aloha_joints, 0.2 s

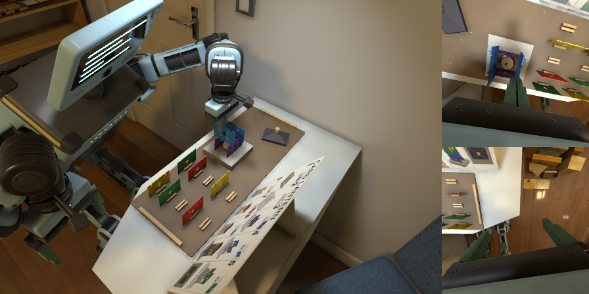R joints 164 62 -88 109 -61 115 -126, 422 -329 232, 0 0 -100, 0 -100 0, 110. L joints 144 39 -83 103 107 -103 53, 503 177 138, 0 0 -100, -24 -97 0, 1. Torso joints 230. Base. Camera 782 -450 757, -28 64 -72, 90 43 3
[2.510, 0.682, -1.453, 1.804, 1.860, -1.804, 0.924, 0.01, 2.865, 1.086, -1.543, 1.904, -1.060, 2.013, -2.202, 1.00, 0.230, 0.000, 0.000, 0.000]

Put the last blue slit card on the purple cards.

[2.501, 0.685, -1.456, 1.811, 1.852, -1.796, 0.925, 0.00, 2.865, 1.086, -1.543, 1.904, -1.060, 2.013, -2.202, 1.00, 0.230, 0.000, 0.000, 0.000]
